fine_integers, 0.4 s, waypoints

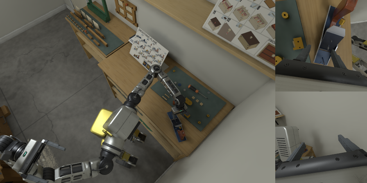R -39 -273 683, 97 6 -24, 8 -99 7, 110. L 386 309 80, 16 -23 -96, -75 -66 3, 67. Base. Camera 314 -164 1321, -23 41 -88, 93 37 -7
-3896,-27312,68271,24651,1614,19272,11000,38562,30864,8031,27175,-12115,3619,6730,0,0,0

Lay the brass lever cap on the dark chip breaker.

-3879,-27282,68277,24650,1618,19266,11000,42205,42396,8411,29732,-8923,-1000,6730,14,-9,-5
